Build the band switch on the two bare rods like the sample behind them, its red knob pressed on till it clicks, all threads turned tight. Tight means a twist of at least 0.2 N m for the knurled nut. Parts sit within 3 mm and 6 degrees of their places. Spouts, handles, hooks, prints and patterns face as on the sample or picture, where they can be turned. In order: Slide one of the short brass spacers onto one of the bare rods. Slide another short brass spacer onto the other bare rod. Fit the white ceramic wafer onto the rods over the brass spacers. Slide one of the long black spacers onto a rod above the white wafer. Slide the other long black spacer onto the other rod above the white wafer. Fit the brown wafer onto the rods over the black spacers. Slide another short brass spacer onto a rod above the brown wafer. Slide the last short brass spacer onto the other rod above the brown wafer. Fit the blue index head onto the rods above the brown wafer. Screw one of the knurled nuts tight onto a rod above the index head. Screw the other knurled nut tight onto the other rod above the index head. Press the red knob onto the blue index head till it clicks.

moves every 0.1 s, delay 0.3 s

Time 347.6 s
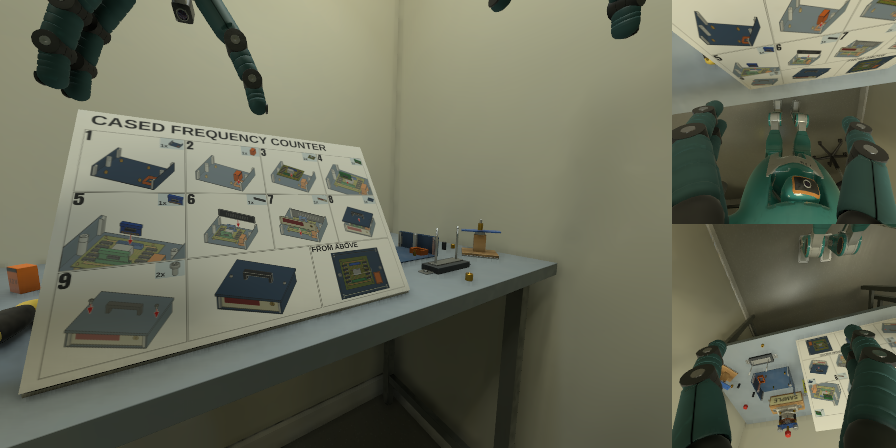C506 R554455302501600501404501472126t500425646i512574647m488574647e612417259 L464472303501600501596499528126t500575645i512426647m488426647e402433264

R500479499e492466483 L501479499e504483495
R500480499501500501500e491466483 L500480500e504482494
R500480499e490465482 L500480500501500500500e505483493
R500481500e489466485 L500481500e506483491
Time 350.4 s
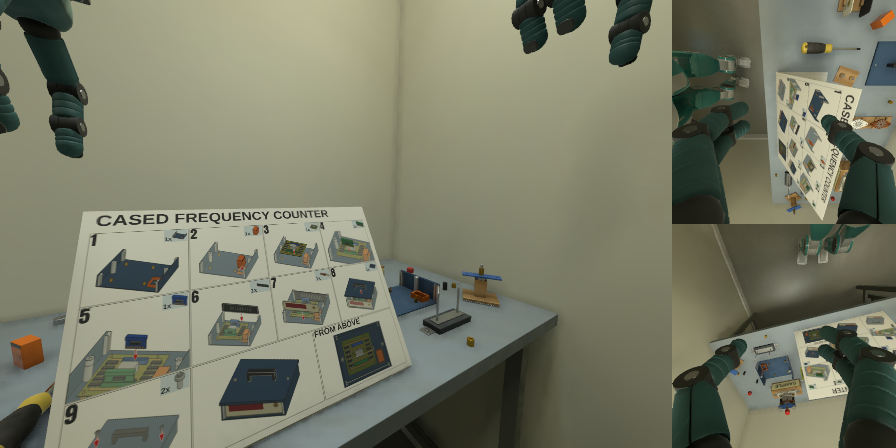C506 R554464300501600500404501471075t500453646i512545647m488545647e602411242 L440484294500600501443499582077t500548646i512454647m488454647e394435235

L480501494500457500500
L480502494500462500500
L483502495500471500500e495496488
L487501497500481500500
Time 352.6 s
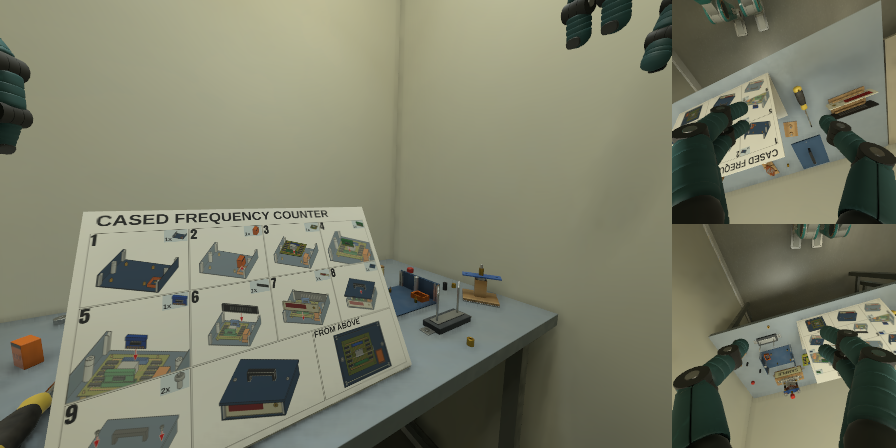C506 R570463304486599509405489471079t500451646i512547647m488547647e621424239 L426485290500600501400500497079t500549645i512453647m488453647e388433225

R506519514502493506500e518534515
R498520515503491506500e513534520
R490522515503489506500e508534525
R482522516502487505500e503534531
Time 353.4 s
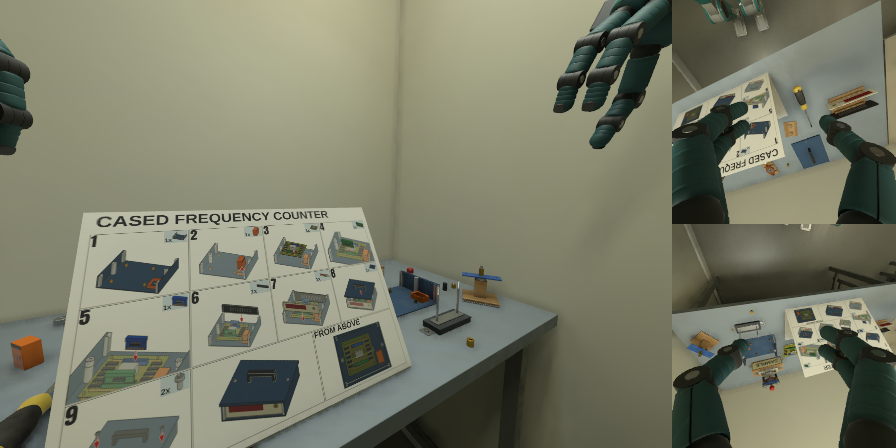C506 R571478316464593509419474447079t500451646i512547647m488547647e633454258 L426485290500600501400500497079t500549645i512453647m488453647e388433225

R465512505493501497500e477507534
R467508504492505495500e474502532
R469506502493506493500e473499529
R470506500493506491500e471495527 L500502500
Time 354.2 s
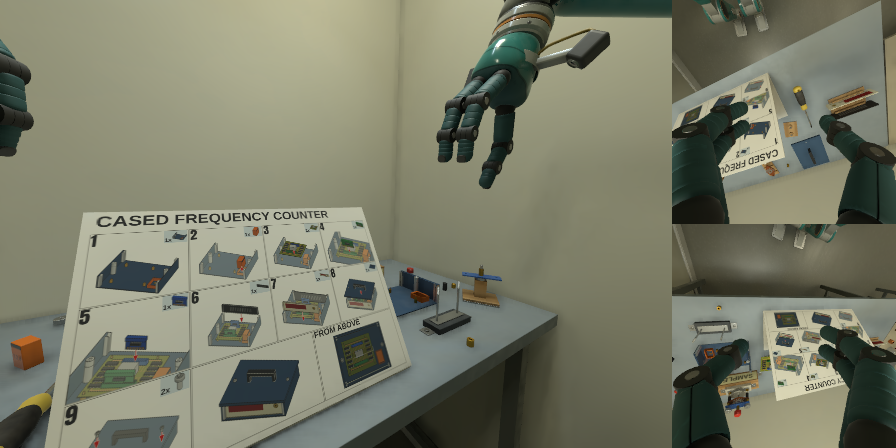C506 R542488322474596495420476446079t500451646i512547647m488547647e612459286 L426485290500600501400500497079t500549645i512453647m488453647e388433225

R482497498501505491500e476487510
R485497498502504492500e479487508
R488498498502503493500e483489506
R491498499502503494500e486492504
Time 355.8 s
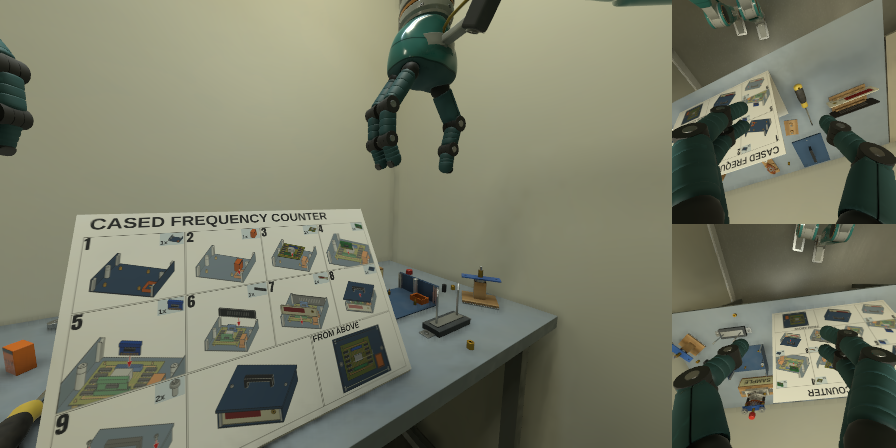C506 R527485320499600501409500459079t500451646i512547647m488547647e593449296 L426485290500600501400500497079t500549645i512453647m488453647e388434226

B559492475
R501500500 B558492476
B554493478
B546494481
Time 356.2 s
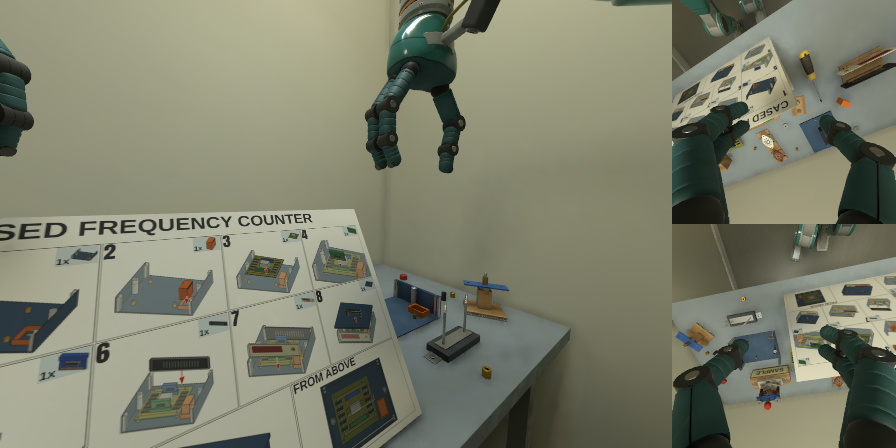C506 R527486320500600500409500459079t500451646i512547647m488547647e593449294 L426485290500600501400500497079t500549645i512453647m488453647e389433225

B534495485
B521497490
hold
hold
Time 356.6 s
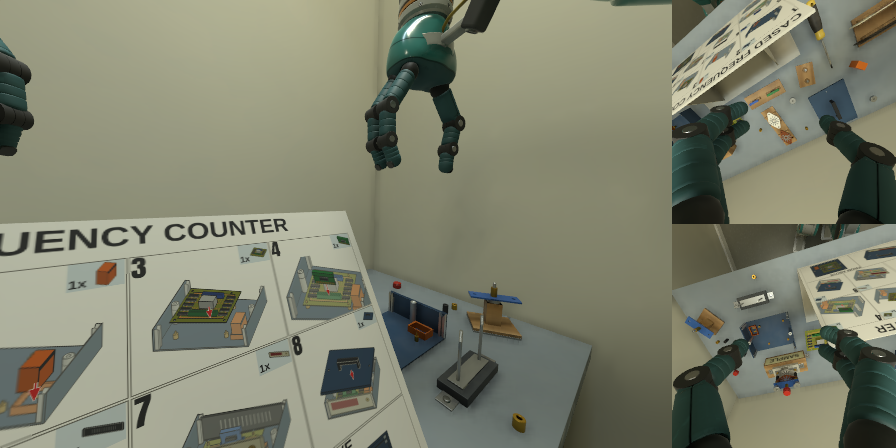C506 R527486320500600500409500459079t500451646i512547647m488547647e593449293 L426485290500600500400500497079t500549645i512453647m488453647e389433224

hold
hold
hold
hold
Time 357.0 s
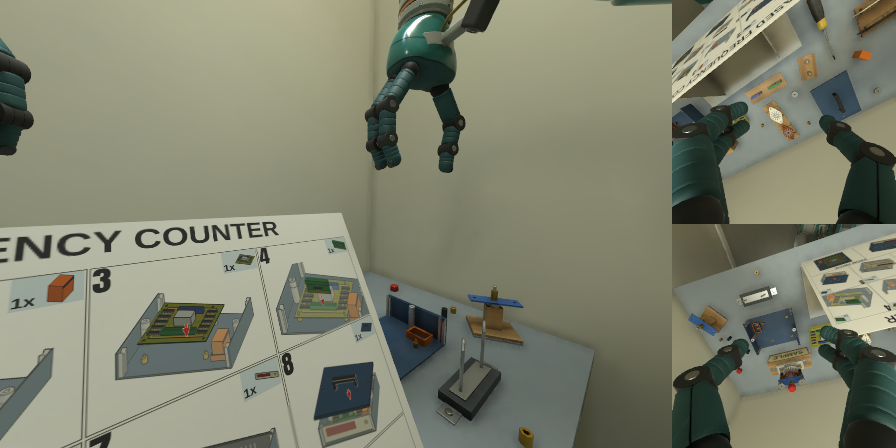C506 R527486320500600500409500459079t500451646i512547647m488547647e593449295 L426485290500600501400500497079t500549645i512453647m488453647e389433225

hold
hold
hold
hold
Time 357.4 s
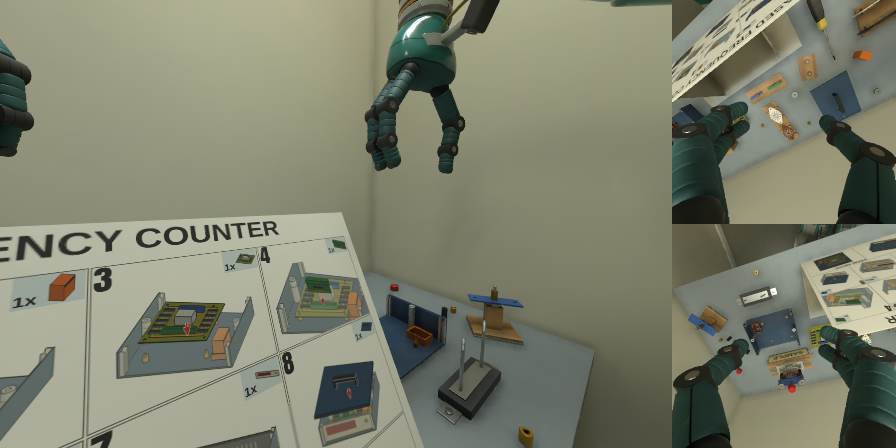C506 R527486320500600500409500459079t500451646i512547647m488547647e593449294 L426485290500600501400500497079t500549645i512453647m488453647e388433225

B500500501
B501498507
B502496519
B503493532
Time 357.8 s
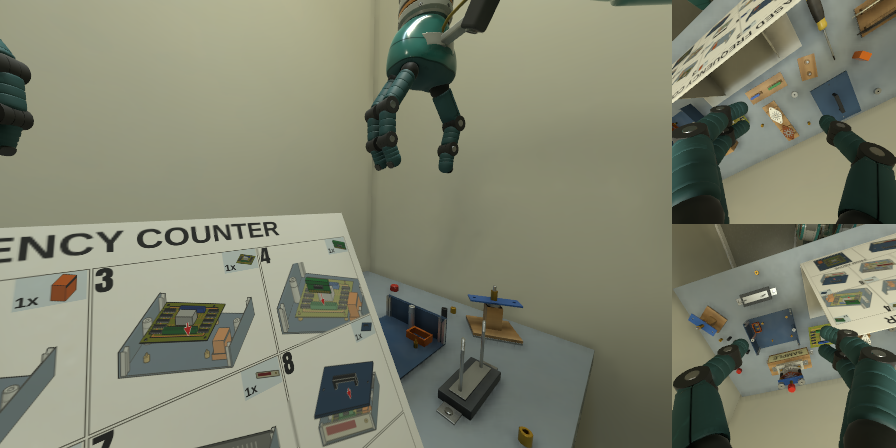C506 R527486320500600500409500459079t500451646i512547647m488547647e593449294 L426485290500600501400500497079t500549645i512453647m488453647e388433225

B503490543
B504487553
B506486562
B507484569
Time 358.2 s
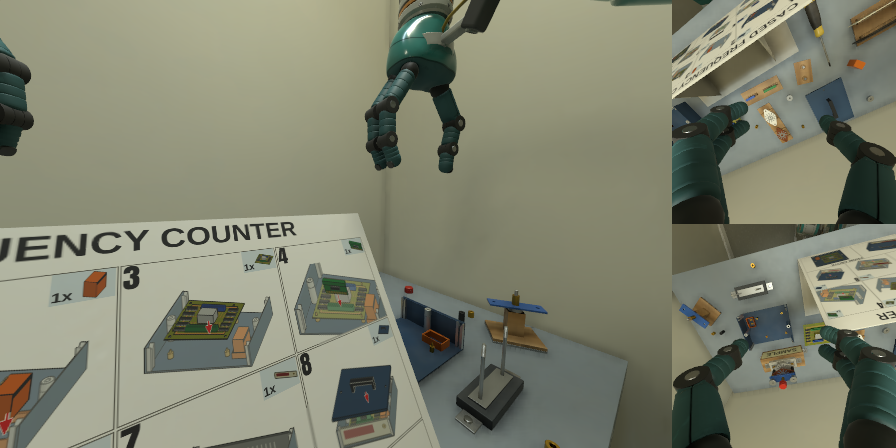C506 R527486320500600500409500459079t500451646i512547647m488547647e593449294 L426485290500600501400500497079t500549645i512453647m488453647e389433225

B507483574
B507483576
B508483576
B507483573
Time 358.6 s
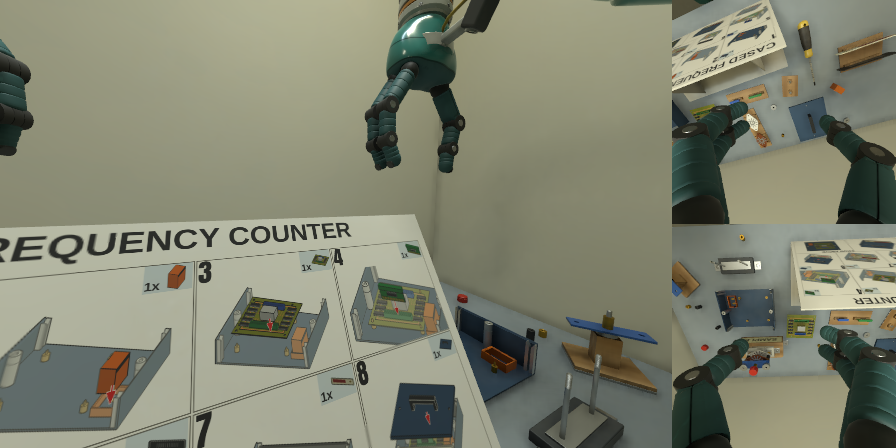C506 R527486320500600500409500459079t500451646i512547647m488547647e593449294 L426485290500600501400500497079t500549645i512453647m488453647e388433225

B507485569
R500500500 B506486564
B505488555
B504490544
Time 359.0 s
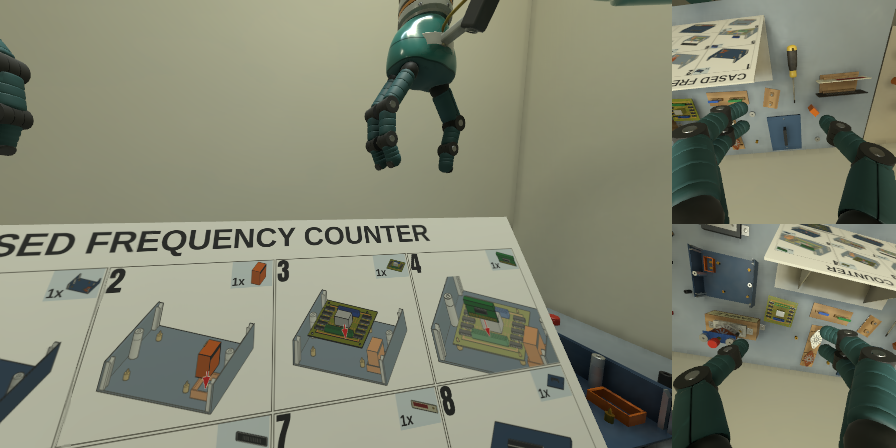C506 R527486320500600500409500459079t500451646i512547647m488547647e593449294 L426485290500600501400500497079t500549645i512453647m488453647e388433225

B503492534
B502495522
B501498509
hold
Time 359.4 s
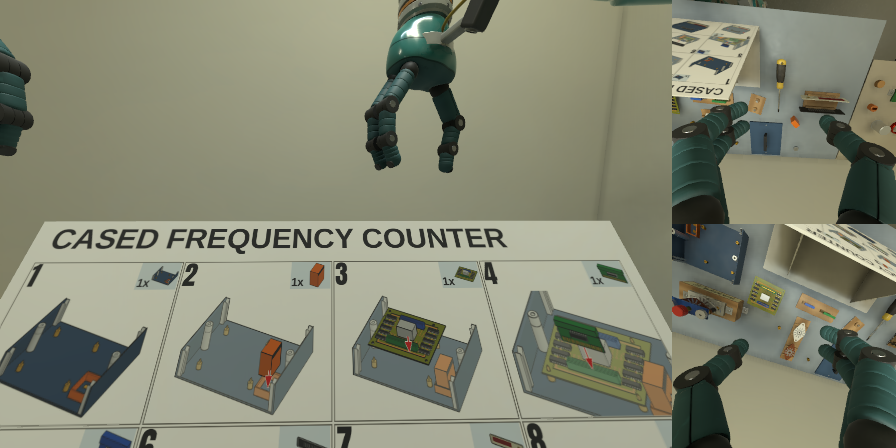C506 R527486320500600500409500459079t500451646i512547647m488547647e593449294 L426485290500600501400500497079t500549645i512453647m488453647e388433225

hold
hold
hold
R500508503500499500500t500504500i500497500m500497500e502499499
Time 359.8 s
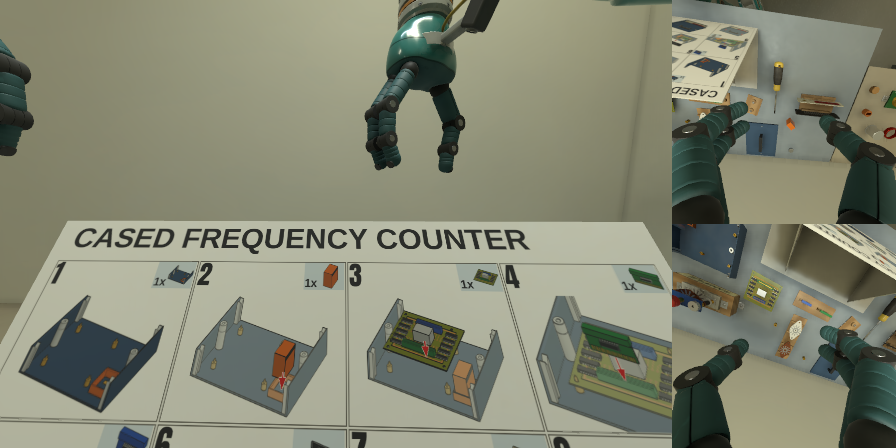C506 R527486320500600500409500459079t500451646i512547647m488547647e593449294 L426485290500600501400500497079t500549645i512453647m488453647e389433225

R500517507500498500500t500513500i500489500m500489500e503499498
R502530511500496500500i500489500m500489500e503507501
R502539515500495500500i500488500m500488500
R502549518500493500500t500511500i500488500m500488500
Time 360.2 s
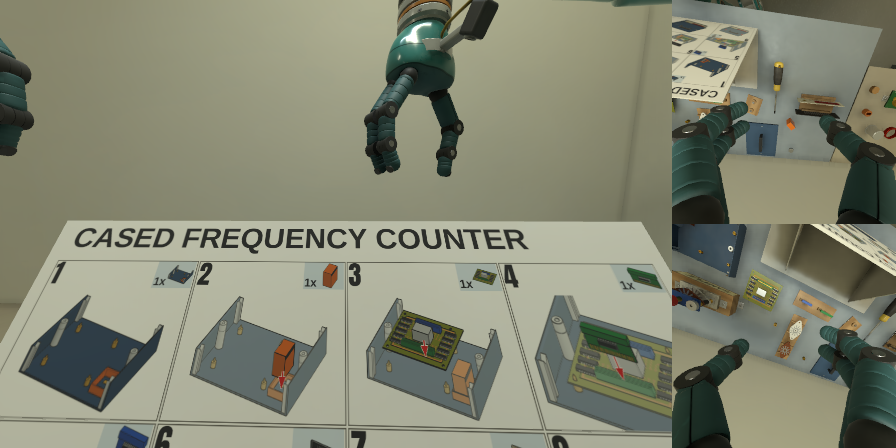C506 R527490322500600500410500457073t500455646i512545647m488545647e594449294 L426485290500600501400500497079t500549645i512453647m488453647e388433225

R502550520501491500500t500512500i500488500m500488500
R502552519500490500500t500513500i500487500m500487500
R502551519500490500500t500506500i500495500m500495500
R502551519501490500500t500513496i500490497m500490497
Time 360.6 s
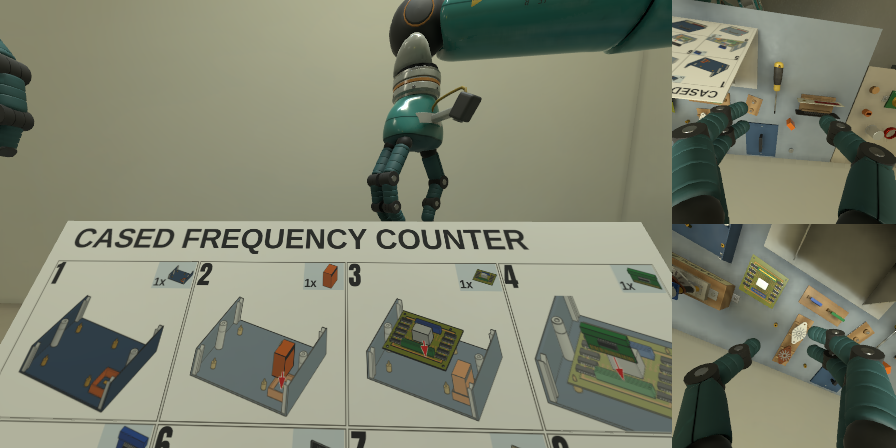C506 R528509329500600500415500448044t500469646i512530647m488530647e594457296 L426485290500600501400500497079t500549645i512453647m488453647e388433225

R502551519501490501500t500504500i500496500m500496500
R502552519500490501500t500513496i500490497m500490497
R502552518500491500500t500525488i500479493m500479493
R502549515501492500500t500504499i500497499m500497499
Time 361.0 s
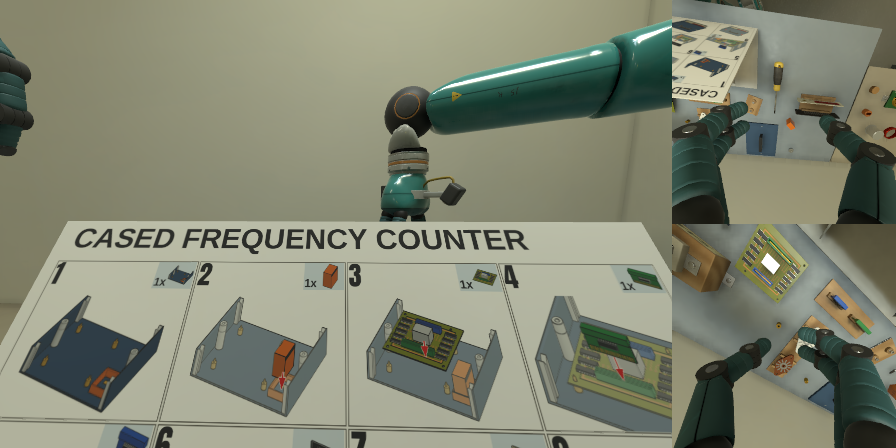C506 R529532337500600500424500435022t500481644i512520646m488520646e592469299 L426485290500600501400500497079t500549645i512453647m488453647e388433225

R501545510501494500500t500491504i500505503m500505503
R501534505
R500522502
R500510501
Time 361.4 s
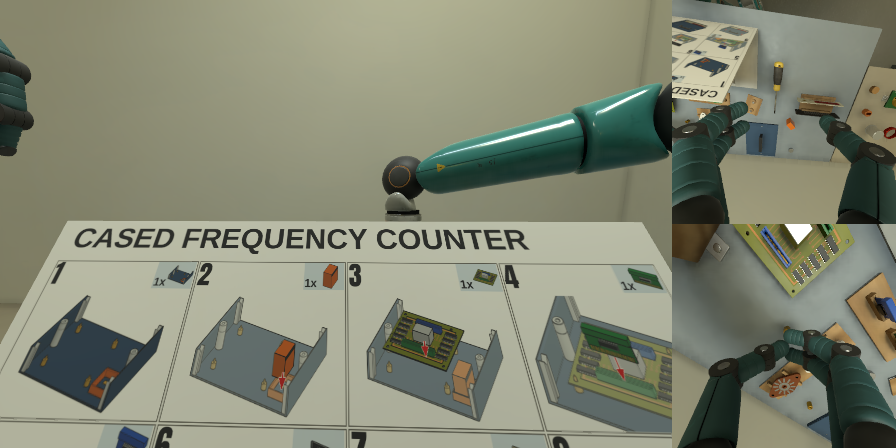C506 R529553344500600500432500426005t500490642i512512644m488512644e588480301 L426485290500600501400500497079t500549645i512453647m488453647e388433225

R500503500500499500500i500501500m500501500
hold
R500500499500500500500
hold
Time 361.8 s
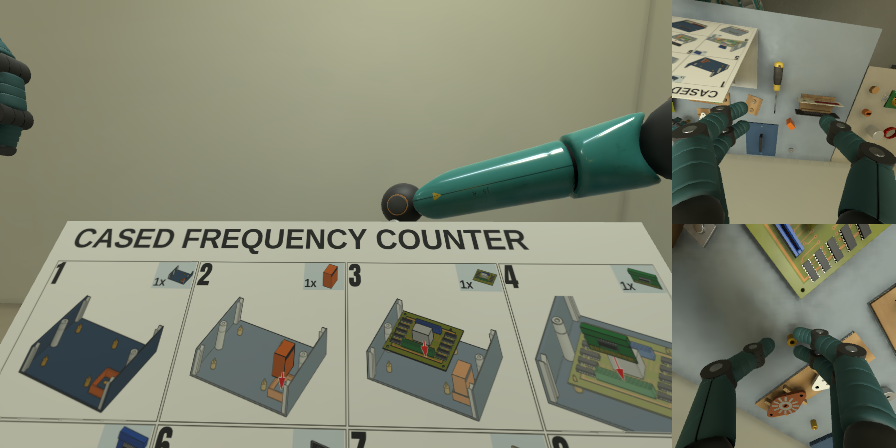C506 R529559344500600500433500426020t500481646i512518647m488518647e587483301 L426485290500600501400500497079t500549645i512453647m488453647e388433225

R500500500
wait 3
R498501500
R496502500
R495503501
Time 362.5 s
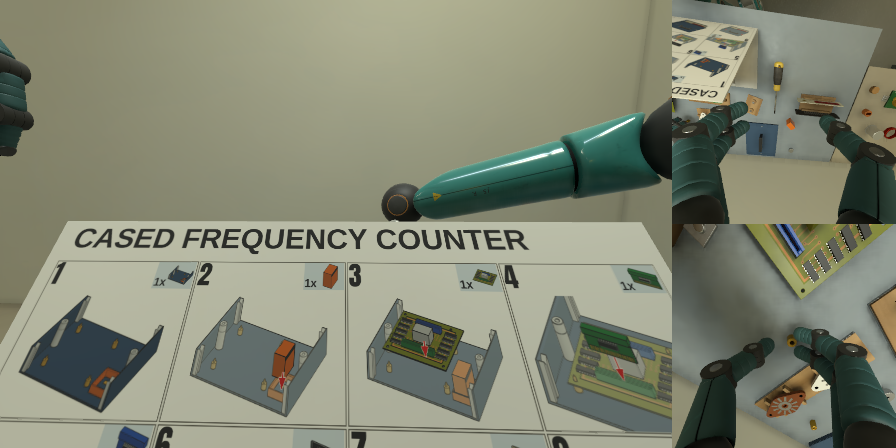C506 R529559344500600500433500426021t500481646i512519647m488519647e587483301 L426485290500600501400500497079t500549645i512453647m488453647e388433225

R495503501
R496503501
R497504500
R499505500
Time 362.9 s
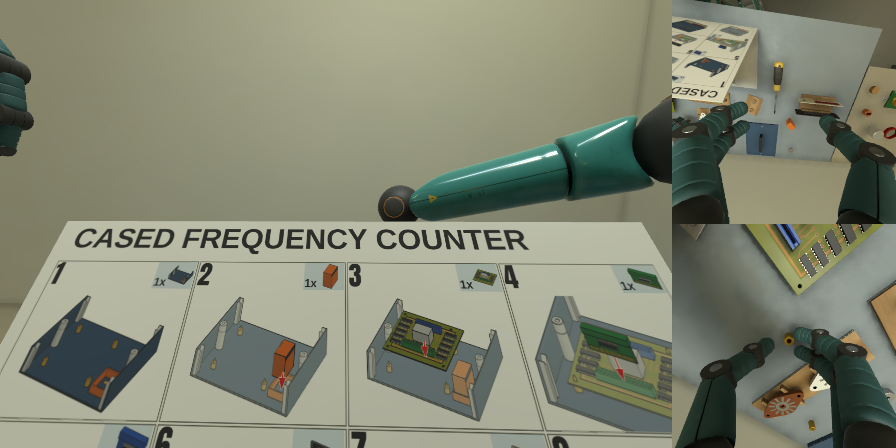C506 R528561344500600500433500426021t500481646i512519647m488519647e585484301 L426485290500600501400500497079t500549645i512453647m488453647e388433225

R500506500
R500506500
R500505500
R500505500
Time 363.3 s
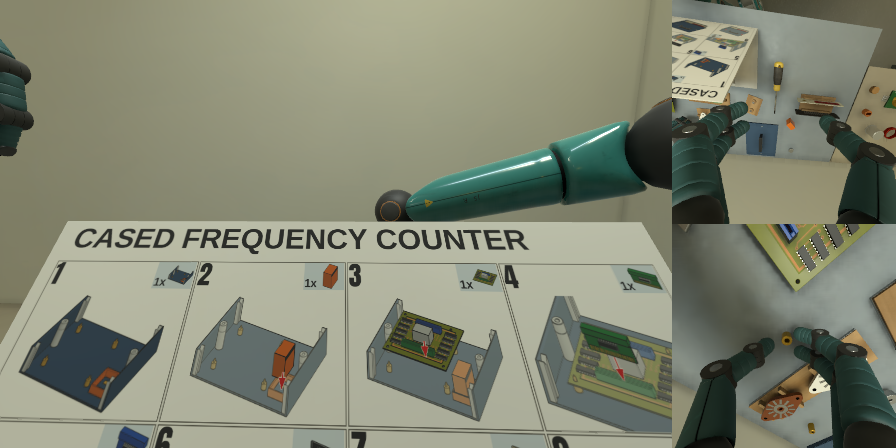C506 R527563344500600500433500426021t500481646i512519647m488519647e584485301 L426485290500600501400500497079t500549645i512453647m488453647e388433225

R500505500
R500506500
R500500500
hold
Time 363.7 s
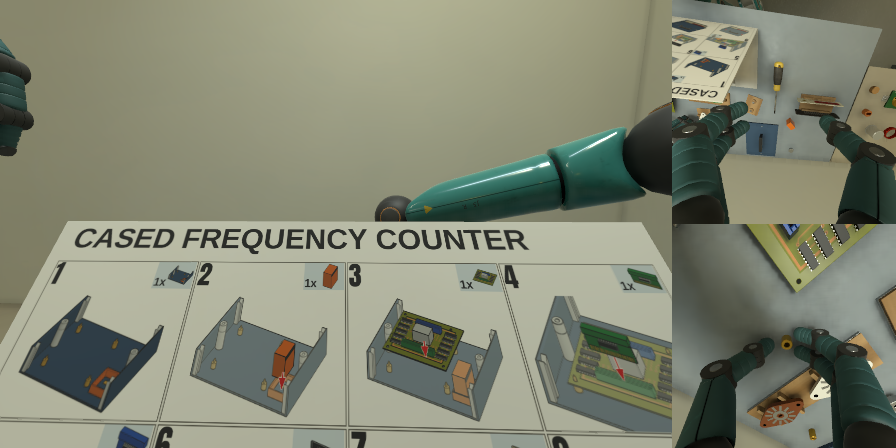C506 R527565344500600500433500426021t500481646i512519647m488519647e584486301 L426485290500600501400500497079t500549645i512453647m488453647e388433225

Rt500499500
hold
hold
hold
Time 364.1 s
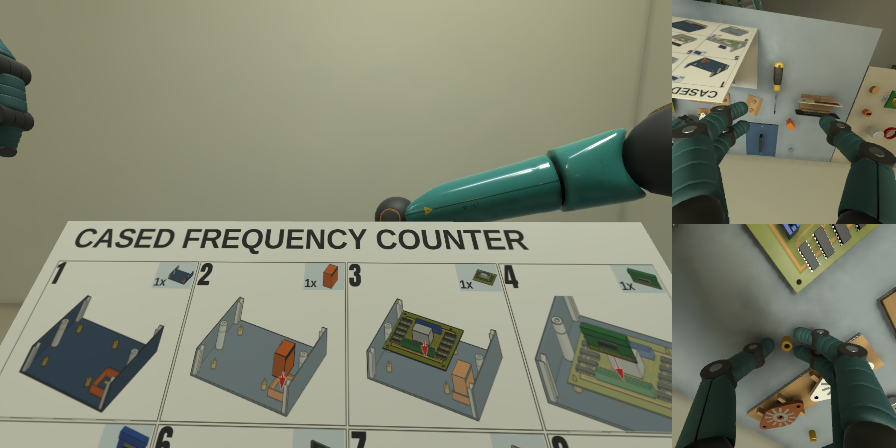C506 R527565344500600500433500426021t500481645i512519647m488519647e584486301 L426485290500600501400500497079t500549645i512453647m488453647e388433225

Rt500502500i500498500m500498500
Rt500505500i500495500m500495500
Ri500495500m500495500
Rt500505500i500495500m500495500
Rt500505500i500495500m500495500
Rt500505500i500495500m500495500
Rt500505500i500495500m500494500
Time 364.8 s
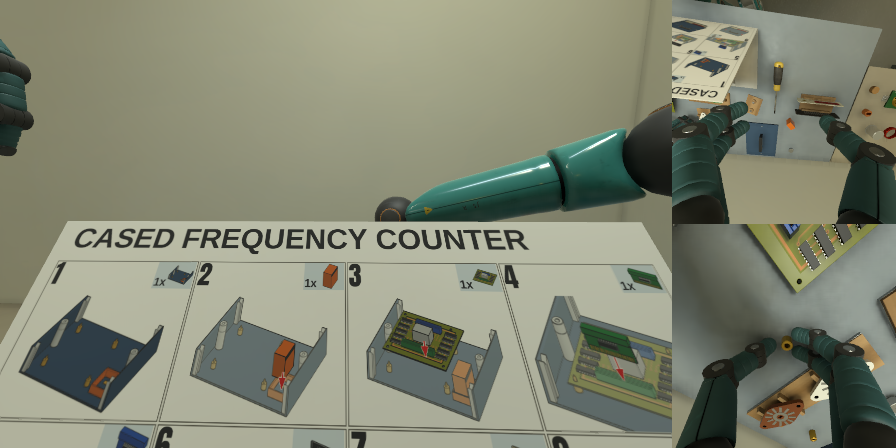C506 R527565344500600500433500426013t500484645i512515647m488515647e584486301 L426485290500600501400500497079t500549645i512453647m488453647e388433225

Rt500505500i500494500m500494500
Rt500501500i500499500m500499500
Rt500504498i500497498m500497498
Rt500507496i500496497m500495497
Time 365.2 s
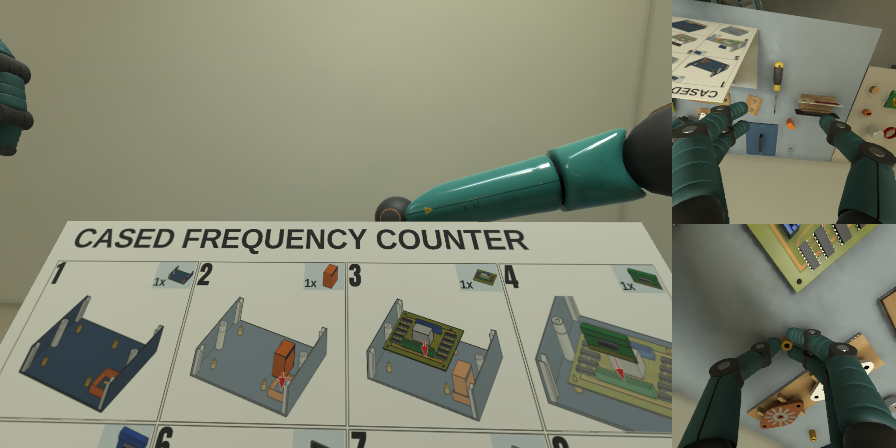C506 R527565344500600500433500426004t500489646i512510647m488510647e584486301 L426485290500600501400500497079t500549645i512453647m488453647e388433225

hold
Ri500496499m500494498
hold
Rm500493497
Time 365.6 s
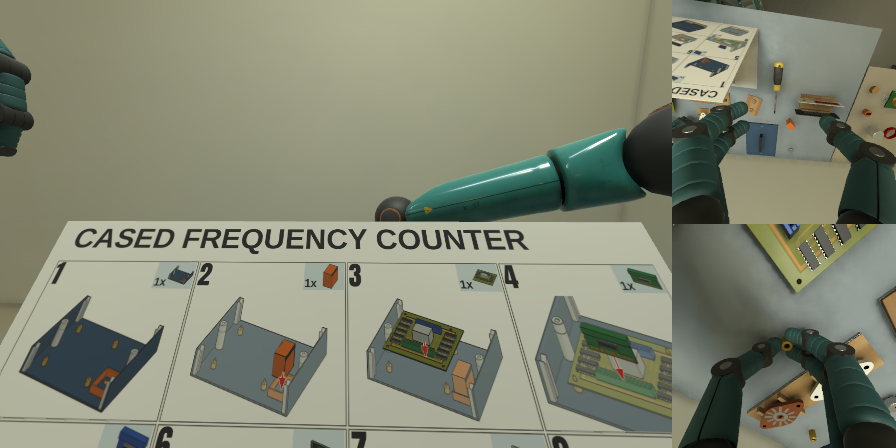C506 R527565344500600500433500426001t500491645i512508646m488509647e584486301 L426485290500600501400500497079t500549645i512453647m488453647e388433225

hold
R500495500
R500488500
R500476500
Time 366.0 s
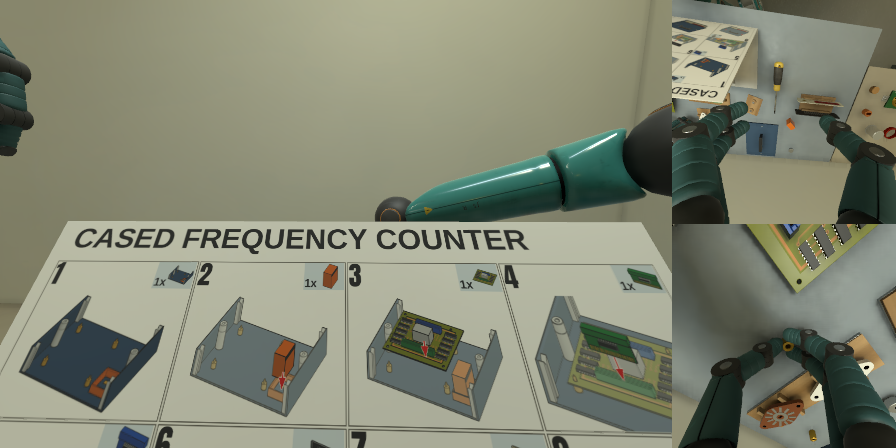C506 R527565344500600500433500426000t500491645i512507646m488509647e584486301 L426485290500600501400500497079t500549645i512453647m488453647e388433225

R500466500
R500458500
R500452500
R500449500
